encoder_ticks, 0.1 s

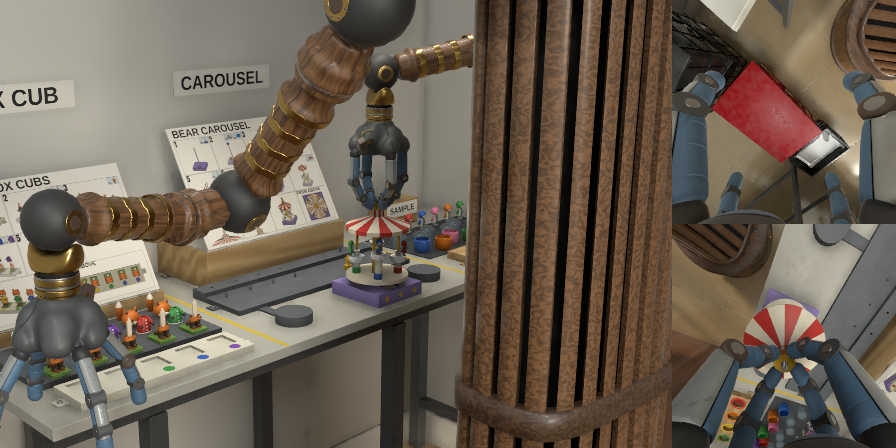R joints 56 83 -107 120 75 -79 84, 563 -235 1018, 0 0 -100, 95 -30 0, 23, tips 0 -21 178, 22 -4 179, 5 21 178, -20 5 179. L joints -3 43 101 117 -43 -102 -23, 249 652 901, 0 0 -100, 0 -100 0, 195, tips 0 110 179, 110 0 179, 0 -110 179, -110 0 179. Torso joints 484. Base. Camera -886 1140 1487, 73 -63 -25, -65 -76 0
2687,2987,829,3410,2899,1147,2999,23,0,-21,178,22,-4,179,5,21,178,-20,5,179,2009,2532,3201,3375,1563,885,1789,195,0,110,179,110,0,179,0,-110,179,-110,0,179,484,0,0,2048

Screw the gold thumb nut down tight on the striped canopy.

2695,2958,847,3408,2885,1118,3216,6,0,-11,173,3,0,169,-1,4,169,-2,0,169,2008,2531,3203,3373,1565,888,1789,195,0,110,179,110,0,179,0,-110,179,-110,0,179,486,0,0,2048
